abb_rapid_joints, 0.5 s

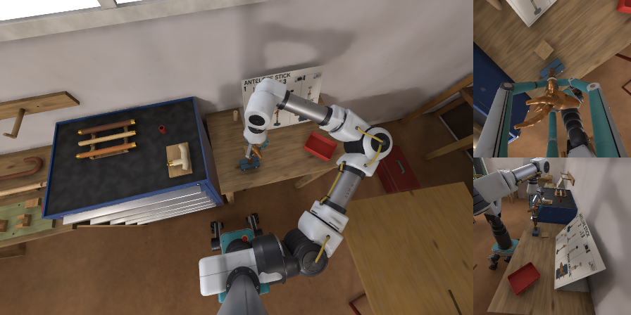R joints 122 46 -89 106 -71 101 38, 474 -137 998, 0 0 -100, -91 -41 0, 20, tips 0 -17 199, 15 7 199, -13 9 199. Torso joints 218. Base. Camera 185 -18 1712, 35 -6 -93, -18 -98 0
MoveAbsJ [121.6,46.0,-89.2,106.4,-70.9,101.4,37.9], vmax, fine, tool0;
g_MoveTo 20.1;
Set_thumb [0.0,-16.9,198.8];
Set_index [15.1,7.3,199.0];
Set_middle [-12.8,9.1,198.5];
Set_torso [217.6];
Set_base [0.0,0.0,0.0];

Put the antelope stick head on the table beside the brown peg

MoveAbsJ [121.5,45.8,-88.7,106.0,-70.8,101.9,34.2], vmax, fine, tool0;
g_MoveTo 5.1;
Set_thumb [0.0,-3.9,194.3];
Set_index [-5.1,-1.7,191.1];
Set_middle [2.3,-3.2,191.6];
Set_base [0.0,0.1,0.0];
